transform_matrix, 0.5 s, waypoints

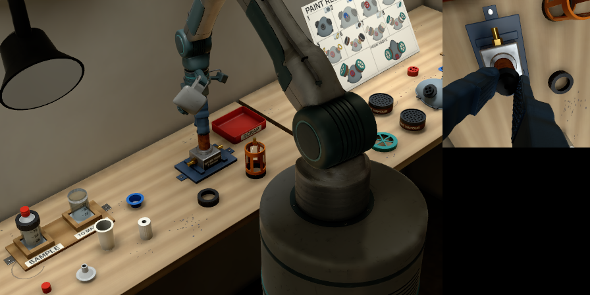R 575 -87 132, -14 8 -99, -86 47 16, 22. Base. Camera -734 884 1279, 63 -50 -60, -65 -76 -6
matrix: -0.482 -0.865 -0.143 0.575 -0.876 0.475 0.081 -0.087 -0.003 0.164 -0.986 0.132; gripper: 0.022
base: 0.000 0.000 0.000

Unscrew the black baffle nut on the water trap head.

matrix: 0.633 -0.765 -0.123 0.575 -0.774 -0.622 -0.116 -0.100 0.012 0.169 -0.986 0.134; gripper: 0.013
